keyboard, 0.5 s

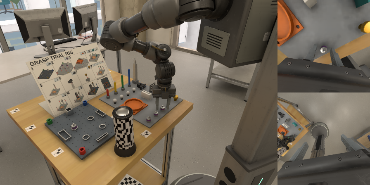R 500 112 987, 0 100 0, 94 0 34, 110. L 118 569 777, 0 100 0, 100 0 6, 44. Base. Camera 601, -1 53 85, 100 1 0

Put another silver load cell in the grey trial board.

L> x40
